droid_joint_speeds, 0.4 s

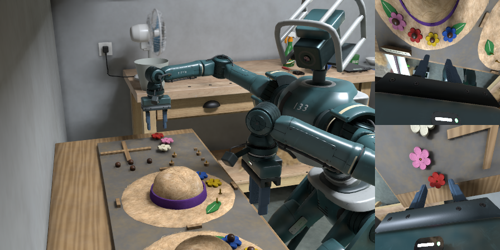R joints 123 72 -122 89 -80 89 -74, 447 -459 69, 1 0 -100, 100 -1 1, 53. L joints 108 72 -86 116 -75 106 -135, 374 321 140, 0 -1 -100, -3 -100 1, 40. Torso joints 267. Base. Camera 756 1083 639, -26 -90 -34, -96 28 -2

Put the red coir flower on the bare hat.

[-0.13, 0.04, -0.02, 0.04, -0.05, -0.15, 0.01, 0.47, 0.00, 0.00, 0.00, 0.00, 0.00, 0.00, 0.00, 0.64, 0.000, 0.000, 0.000, 0.000]
